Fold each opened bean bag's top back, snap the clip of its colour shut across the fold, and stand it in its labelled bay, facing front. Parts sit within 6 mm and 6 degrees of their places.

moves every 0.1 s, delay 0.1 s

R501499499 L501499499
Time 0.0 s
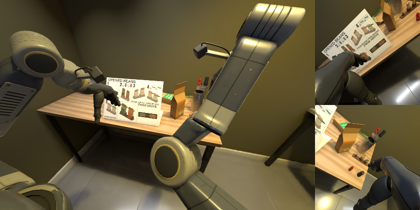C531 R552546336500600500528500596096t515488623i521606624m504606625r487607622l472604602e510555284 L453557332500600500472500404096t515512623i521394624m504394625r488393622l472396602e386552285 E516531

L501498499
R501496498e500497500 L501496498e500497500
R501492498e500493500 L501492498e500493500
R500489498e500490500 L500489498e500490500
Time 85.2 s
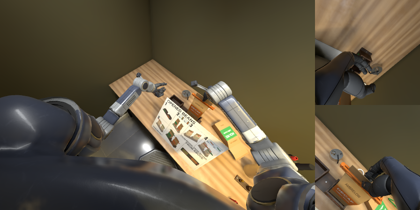C561 R571633335500600499555501583000t516541624i521553626m505550625r487546621l472550609e603605254 L512650373583521552519402509031t515476625i524430626m506430625r490460566l478461559e432622286 E517561

R500500500t500532482i498476487
R500501500
R499502500
R499503500
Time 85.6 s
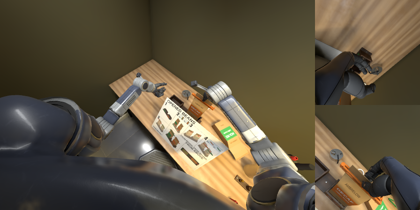C561 R571634336500600499555501583000t516541624i521553625m505550625r487546621l472550609e602606254 L512650373583521552519402509031t515476625i524430626m506430625r490460566l478461559e432622286 E517561

R499504500
R500506499
R500507498
R499510498
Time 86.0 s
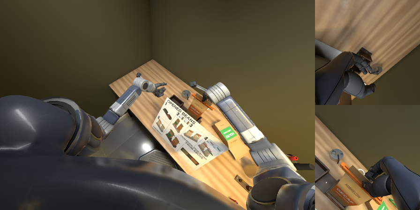C561 R571636336500600500556500583000t515540624i521552625m505550624r487546621l472550609e602606253 L512650373583521552519402509031t515476625i524430626m506430625r490460566l478461559e432622286 E517561

R499512500
Rt505535480i499480490m499492495r501497498
hold
hold
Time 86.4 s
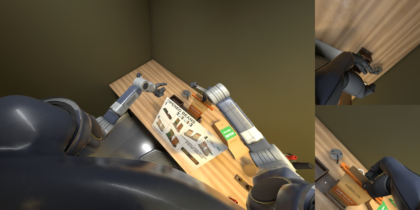C560 R572636337500600501556499583000t515540623i520552625m504550624r487546621l472550609e602607254 L512650374583521552519402509031t515476625i524430626m506430625r490460566l478461559e432622288 E517561

hold
hold
R497508499
R496505499498499501500
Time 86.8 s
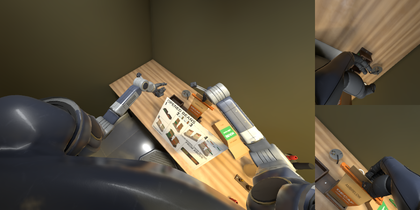C560 R572636337500600500556500583000t515541623i520552625m503549624r487546621l472550609e602607254 L512650374583521552519402509031t515476625i524430626m506430625r490460566l478461559e432622287 E517561

R496502500e502497504
R497500500498499500500
R498500499
hold
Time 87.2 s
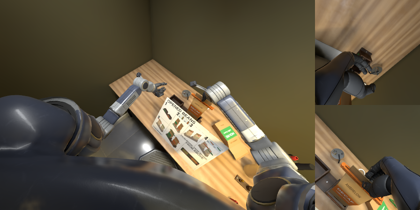C561 R571635337500600498555501584000t515541623i520553625m503550624r487546621l472550609e603605254 L512649374583521552519402509031t515476625i524430626m506430625r490460566l478461559e432622286 E517561

hold
R500498497
R500495498
R501493499500501500500
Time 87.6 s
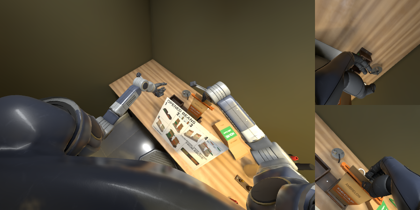C561 R571635336500600498555502584000t516541623i520553625m503550624r487546621l472550609e603605254 L512649373583521552519402509031t515476625i524430626m506430625r490460566l478461559e432622286 E517561

R501493498
R500495498
hold
hold
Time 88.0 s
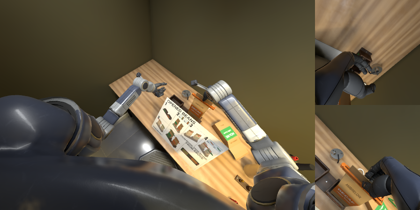C561 R571633336499600498555502583000t516541623i520553625m503550624r487546621l472550609e603605255 L512649373583521552519402509031t515476625i524430626m506430625r490460566l478461559e432622286 E517561

hold
R500500499
R501501500
R502502501
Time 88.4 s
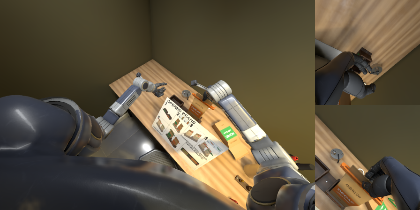C561 R571634336499600498555502583000t516541623i520553625m503550624r487546621l472550609e603605254 L512649373583521552519402509031t515476625i524430626m506430625r490460566l478461559e432622286 E517561

R502502501500499500500
R501503500
R500505500
R500507499
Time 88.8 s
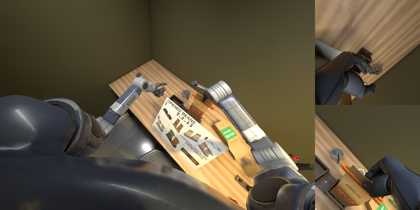C561 R572636337499600498554502584000t516541623i520553625m503550624r487546621l472550609e602605254 L512649373583521552519402509031t515476625i524430626m506430625r490460566l478461559e432622286 E517561

R500507499
R500506499
R500505499
hold
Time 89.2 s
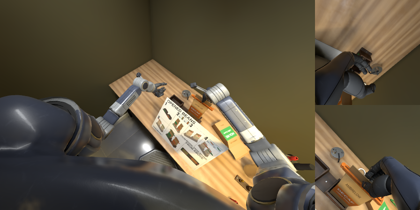C561 R572639337499600498554502584000t516541623i520553625m503550624r487546621l472550609e602607252 L512649373583521552519402509031t515476625i524430626m506430625r490460566l478461559e432622286 E517561

Rt503534481
R499499498
hold
R499500498
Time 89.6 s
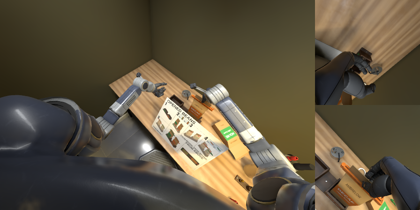C561 R572640337499600498554502584000t515541623i520553625m503550624r487546621l472550609e602607252 L512649373583521552519402509031t515476625i524430626m506430625r490460566l478461559e432622286 E517561

R499504495
R498510491
R498514489e499505488
R498515489e499505488
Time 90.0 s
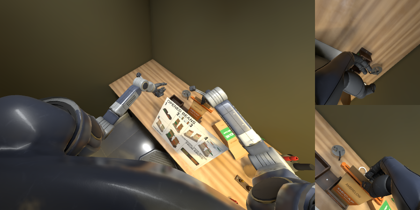C561 R571644334499600498554502584000t516541623i520553625m503550624r487546621l472550609e601609248 L512650373583521552519402509031t515476625i524430626m506430625r490460566l478461559e432622286 E517561

R498513493e498505491
R498510496e498503496
R500505498
hold
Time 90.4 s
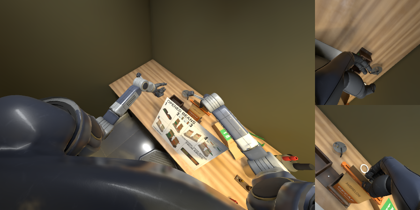C561 R571649332500600499555501584000t515541623i520553625m503550624r487546621l472550609e600611246 L512650373583521552519402509031t515476625i524430626m506430625r490460566l478461559e432622286 E517561

hold
hold
R499499500
R499498501
R499498502
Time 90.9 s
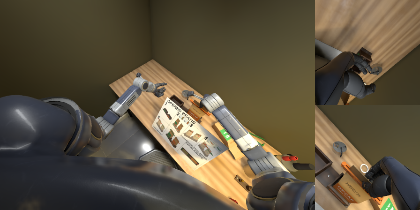C561 R571649333499600498554502584000t516541623i520553625m503550624r487546621l472550609e600611246 L512650373583521552519402509031t515476625i524430626m506430625r490460566l478461559e432622286 E517561

R499498502
R499500501
hold
R499501499
